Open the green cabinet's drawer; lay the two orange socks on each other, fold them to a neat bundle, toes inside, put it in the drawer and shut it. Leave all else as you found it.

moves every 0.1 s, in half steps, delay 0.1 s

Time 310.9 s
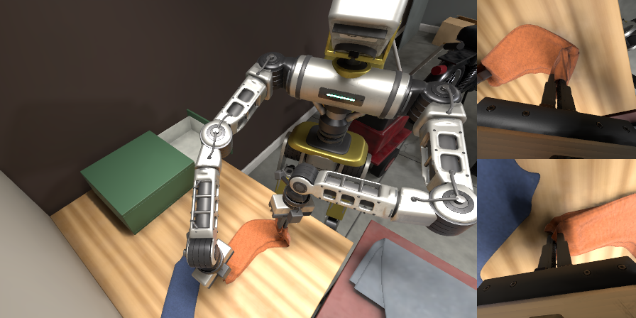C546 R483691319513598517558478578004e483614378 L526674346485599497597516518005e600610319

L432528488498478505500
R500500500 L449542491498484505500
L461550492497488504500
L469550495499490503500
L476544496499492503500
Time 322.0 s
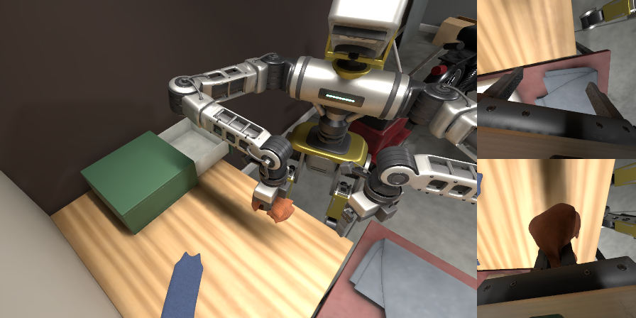C546 R518651349500600500557500582013e463588395 L573645330500600500591500541110e643595316

R500484500500516500500
R500496500500506500500
hold
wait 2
B500500498
B500500496
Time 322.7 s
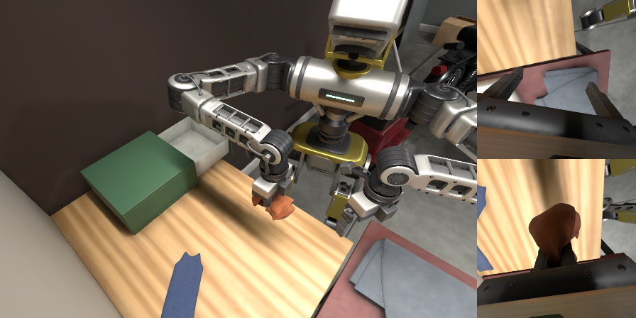C546 R518649349500600500563500578013e463587395 L573645331500600500591500541110e643596316

B500500493
B500500491
B500500489
B500500488
B500500486
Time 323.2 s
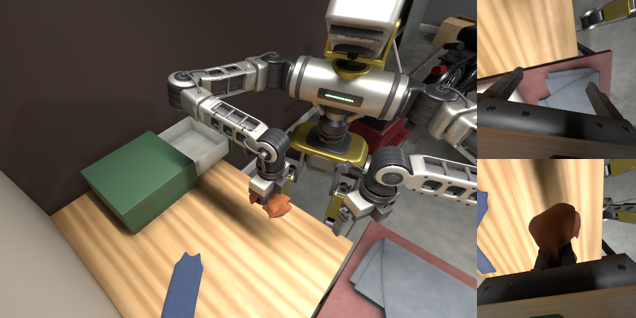C546 R516649351500600500565500576013e462587399 L570645331500600500592500538110e640596315

B500500485
B500500484
B500500483
B500500483
B500500484
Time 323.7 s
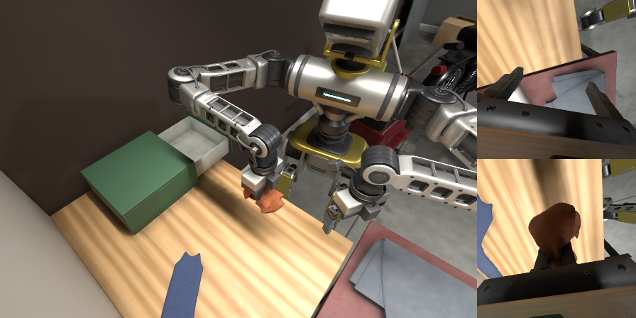C546 R512649355500600500569500572013e461588406 L565645331500600500595500532110e634596311

B500500486
B500500487
B500500488
B500500489
B500500491
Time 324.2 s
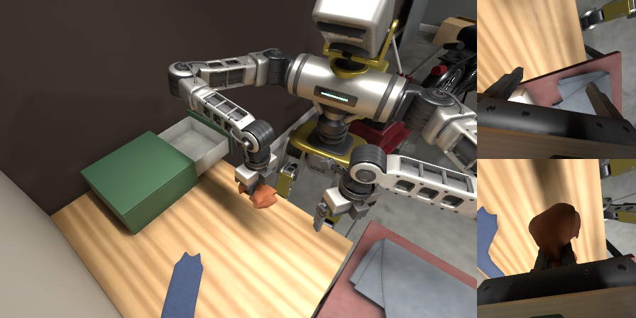C546 R508649359500600500573500568013e460588412 L560645332500600500596500527110e627596308

B500500494
B500500496
hold
B500500499
B500500497
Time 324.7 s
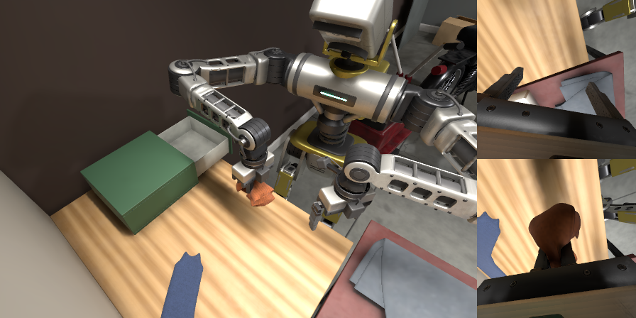C546 R507649361500600500575500566013e460588415 L558645333500600500597500525110e625596307

B500500494
B500500491
B500500489
B500500487
B500500486
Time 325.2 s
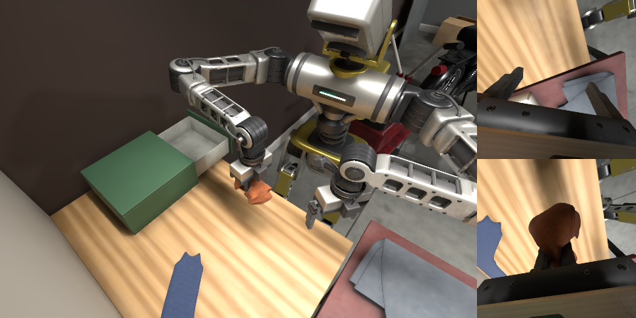C546 R505649363500600500577500564013e459587419 L555645334500600500598500522110e620596306

B500500485
B500500484
B500500483
B500500484
B500500484
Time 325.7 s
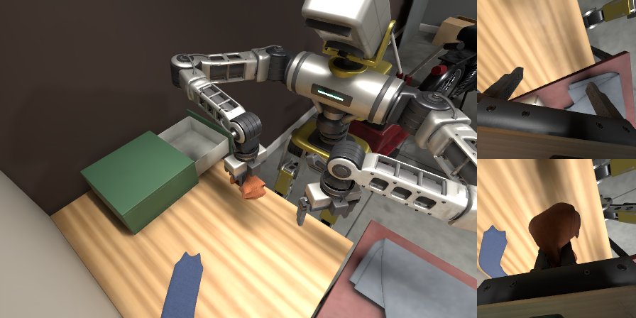C546 R501649368500600500581500559013e459588427 L549645335500600500599500516110e613596303

B500500485
B500500486
B500500488
B500500490
B500500492
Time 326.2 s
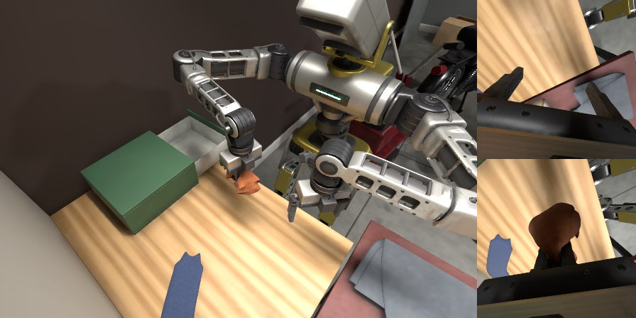C546 R498649372500600500584500555013e460588433 L545645337500600500599500511110e607596302

B500500494
B500500496
hold
B500500498
B500500494
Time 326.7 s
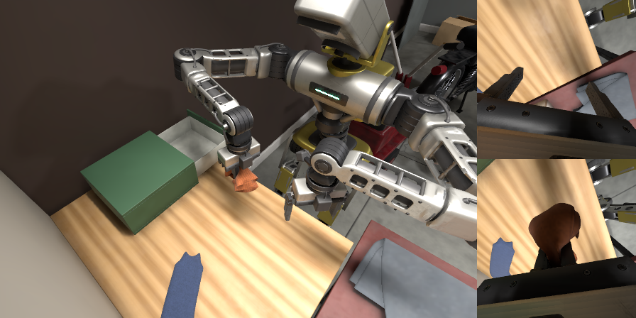C546 R497649373500600500585500553013e460588435 L543645338500600500600500509110e605596301

B500500490
B500500488
B500500486
B500500485
B500500485
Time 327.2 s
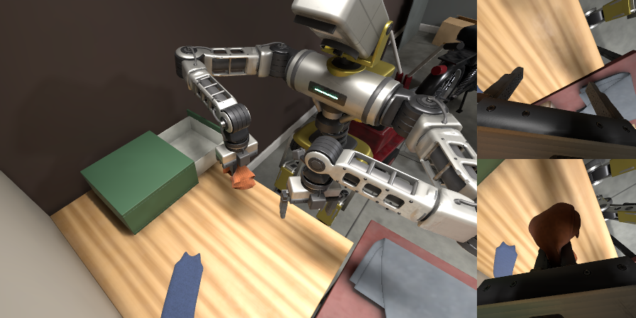C546 R496649376500600500587500550013e460587439 L540645339500600500600500505110e601596301

B500500486
B500500487
B500500490
B500500494
B500500497
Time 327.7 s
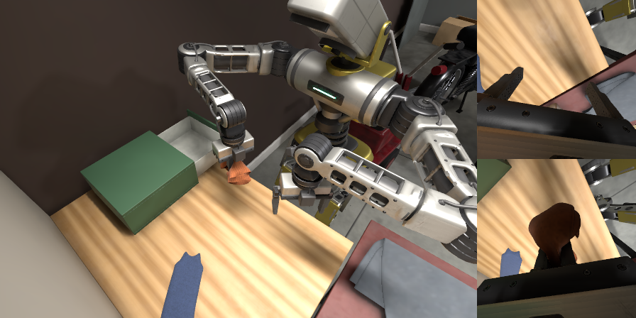C546 R493649381500600500589500545013e461588445 L535645341500600500600500500110e594596300

hold
hold
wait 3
R481500526500496500500
R461502556500492500500
R443504580500488500500
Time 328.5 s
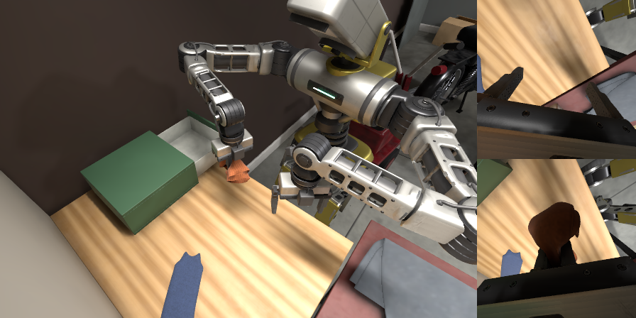C546 R490649385500600500588500547013e460588453 L535645341500600500600500500110e594596300

R433504593500486500500
R429504597500484500500
R429502597502484501500e523504616
R429502597502484501500e532502608
R431502596500484500500
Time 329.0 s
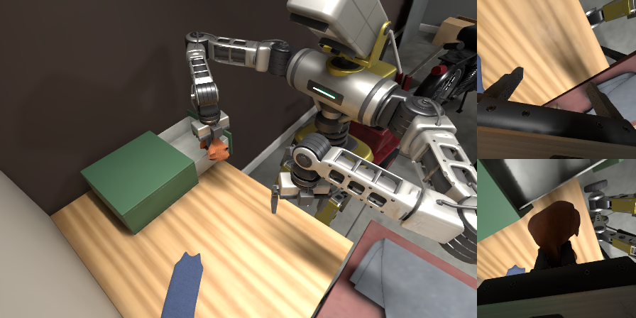C546 R473650408500600500581500559013e463590480 L535645341500600500600500500110e594596300

R429504597500484500500
R429506597502484501500
R431508596502482501500
R436518590500482503500
R453550565499488502500
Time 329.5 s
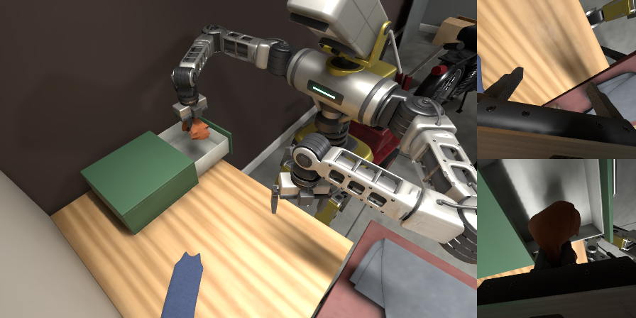C546 R454651435501600500571500571013e475594504 L535645341500600500600500500110e594596300

R472584539500492500500
R486602517
R496602502
R501588498
R501570498
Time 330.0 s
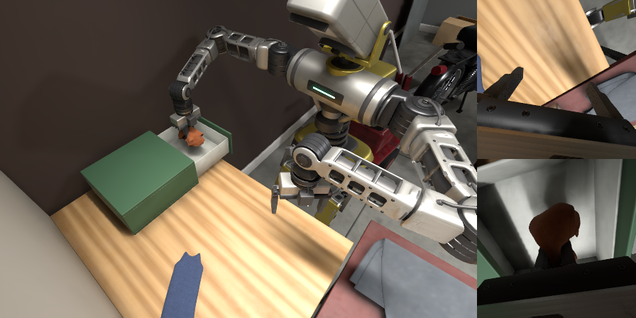C546 R447676445500600500566500575013e477598506 L535645341500600500600500500110e594595300

R500550500
R500534500500498500537
R500518500
R501506498500500500540
R500500500499500502540
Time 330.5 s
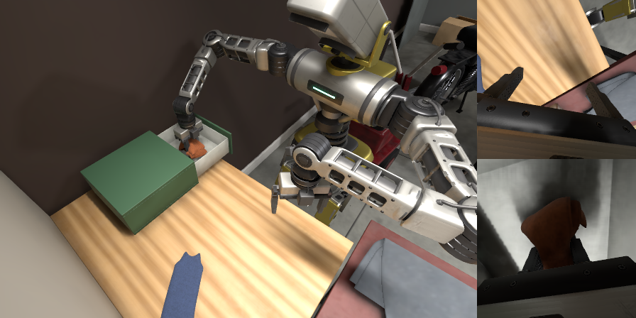C546 R447687445500600500566500576062e475600504 L535645341500600500600500500110e594595300

R500500500500500500537
hold
R500496500
R500474500
R500448500
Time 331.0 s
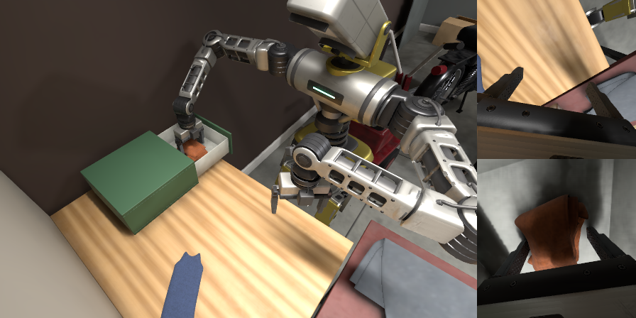C546 R447686445500600500566500575100e475600504 L535645341500600500600500500110e594595300

R500424500
R500408500
R500406500
R500414500
R500432500
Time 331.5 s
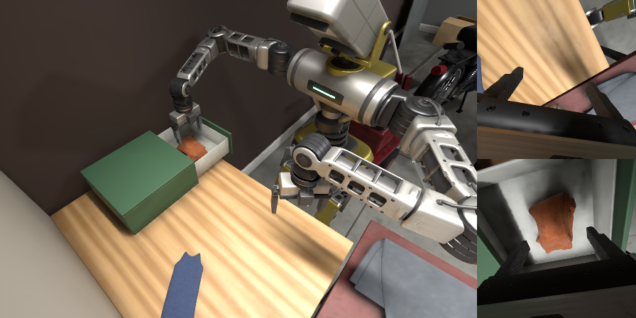C546 R447665445500600500566500575100e479597509 L535645341500600500600500500110e594595300

R500450500
R500474500
R500492500
R500500500
hold
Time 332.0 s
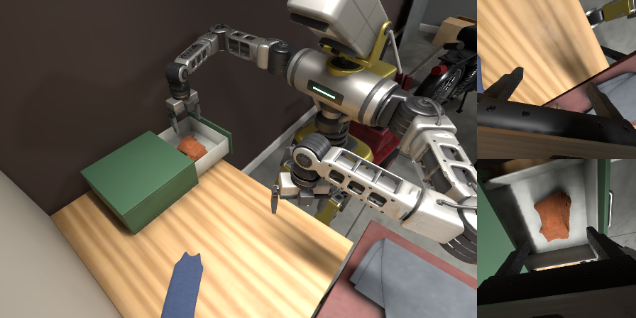C546 R447654445500600500566500575100e480596510 L535645341500600500600500500110e594595300

R503502503499500502476
R522500524496500505500
R543498552492500506460
R563496574488500511464
R576496587487500513460
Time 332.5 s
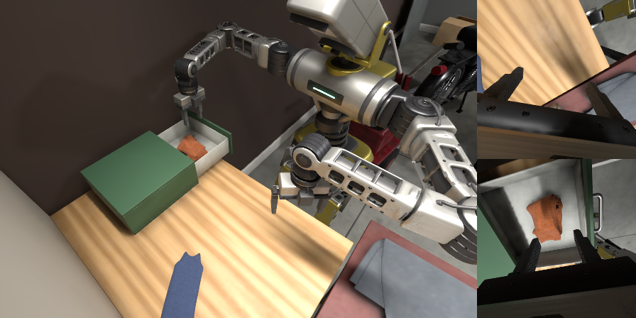C546 R455653456495600494566508575040e494596521 L535645341500600500600500500110e594595300

R579500589485498511467e666506573
R571512583485498511482e669512550 Le498504499
R546544554491500508500e614508522 Le498502499
R517570520
R492572491
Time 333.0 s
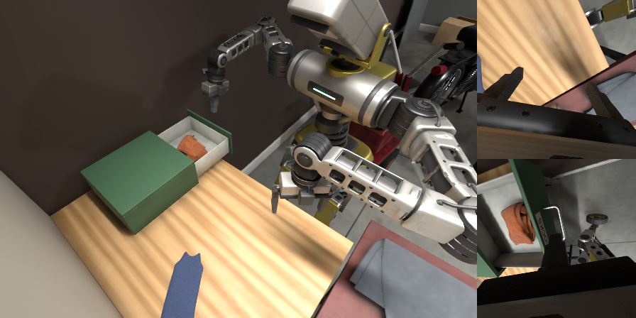C546 R470660472486598484564521574000e527597533 L535645341500600500600500500110e593596300

R476556475500502500500
R467530465e433512486 Le498500499
R459508455
R449500442
R438498427
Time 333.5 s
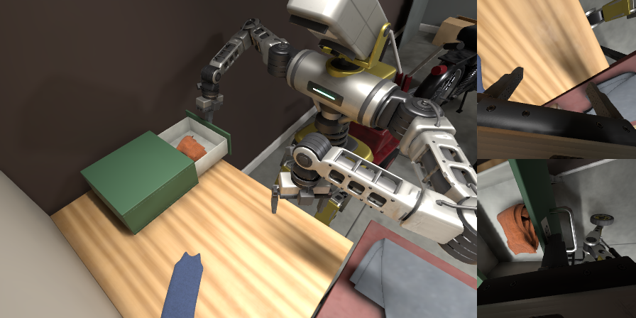C546 R461670462486598485564521574000e507598528 L535645342500600500600500500110e593596300

R432498422
R433498424
R433498424
R435498425e423490433
R444498435e438490440
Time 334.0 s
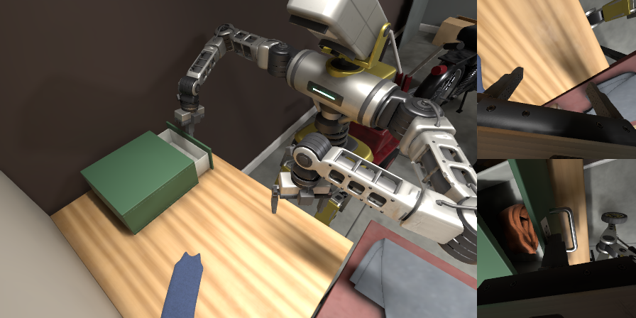C546 R443670441487598485564520574000e481597511 L535645341500600500600500500110e593596300

R455500447e454492452
R467500462e468496463
R475500471e478498474
R481500476e484500476
R483498480e486498483
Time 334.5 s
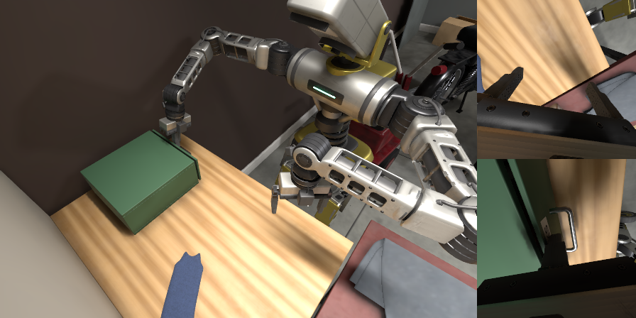C546 R434670430486598485564520574000e473596501 L535645341500600500600500500110e594596300

R490498487e493498489
Re497500495
hold
hold
R503496505
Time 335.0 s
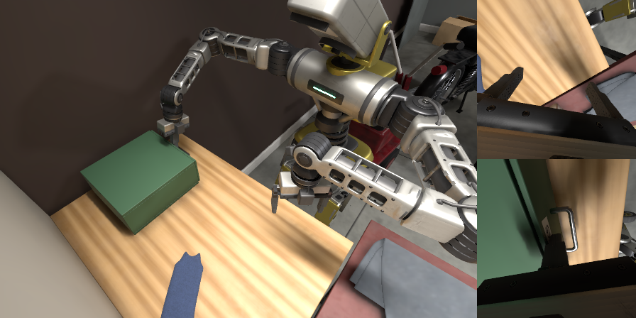C546 R433670430487598486565519574000e472596499 L535645342500600500600500500110e594596300

R517490520496498502514
R535476539
R546464554499500502540
R544446553500500500540
R541434547500500500540
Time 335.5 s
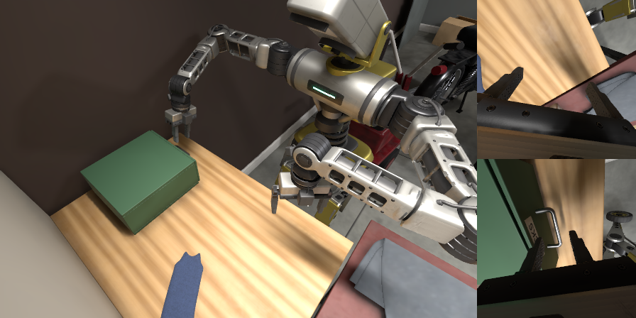C546 R442661440486598484564521574054e482596512 L535645341500600500600500500110e594596300

R536430541500500500537
R532434537501500498527
R525448529
R519464521
R509480511
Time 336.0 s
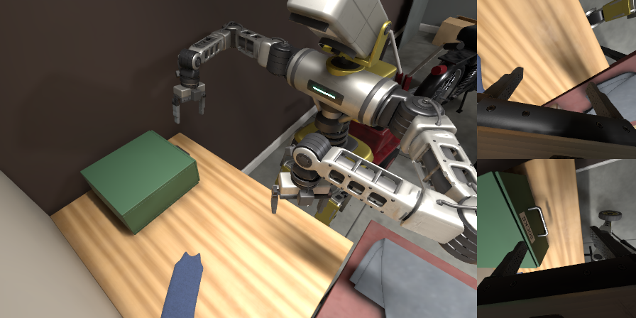C546 R450646449486598484564521574110e492597520 L535645341500600500600500500110e594596300

hold
R500500500
hold
hold
hold
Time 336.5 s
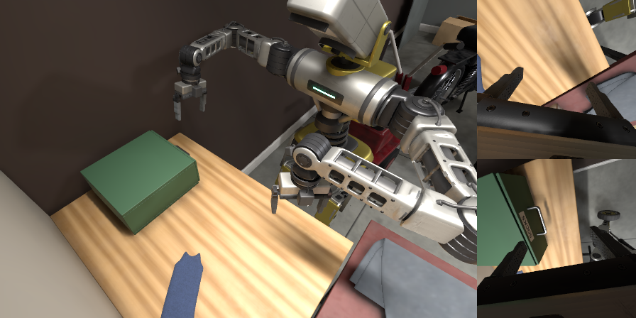C546 R450644450486598484564521574110e493598521 L535645341500600500600500500110e594596300

hold
hold
hold
hold
hold
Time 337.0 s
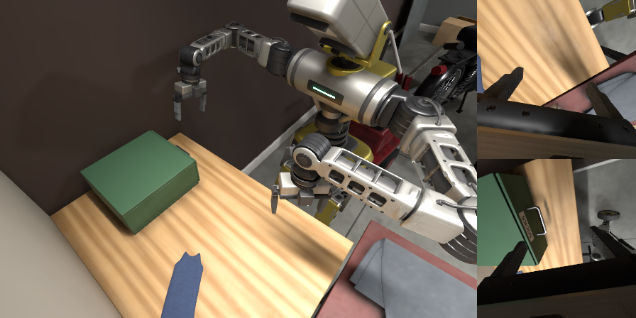C546 R450644450486598484564521574110e493598521 L535645341500600500600500500110e594596300

done
